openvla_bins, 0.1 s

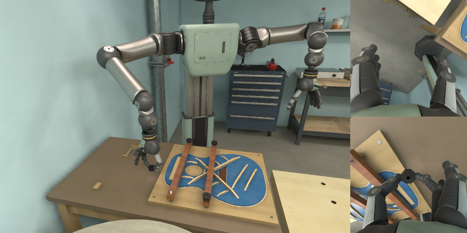R -104 224 915, 2 91 41, -78 -24 58, 26, tips 0 -23 144, 23 78 145, 0 20 146, -23 79 145. L 655 -57 1050, 3 91 41, -98 10 -14, 126, tips 0 76 145, 23 -74 147, 0 -74 147, -23 -74 147. Base. Camera 670, -3 -91 -41

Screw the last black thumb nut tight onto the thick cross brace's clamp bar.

138 133 116 128 102 116 22 128 128 128 128 128 128 128 128 128 128 128 128 128 128 128 128 128 128 255 128 128 128 128 128 128 128 128 128 128 128 128 128 128 128
